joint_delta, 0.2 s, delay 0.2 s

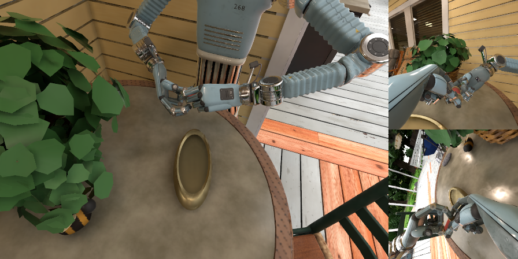R joints -4 42 -16 129 68 -41 87, 390 -39 894, -12 99 8, 78 14 -61, 43, tips 17 59 127, 25 118 127, 6 119 127, -9 63 72, -21 60 63. L joints 48 66 -68 117 -42 16 144, 391 -21 903, -41 -53 -74, -60 77 -22, 16, tips 17 -61 128, 16 -117 127, 7 -69 80, -10 -65 58, -22 -62 51. Torso joints 369. Camera 925 118 1372, -64 -15 -75, -30 95 7

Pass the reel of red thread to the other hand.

R501495497505488496509466t499514498i500488499m500488499r500500497l501500497 L500500500500500500500485t499491499i501515498m501501496r500500500l501500500
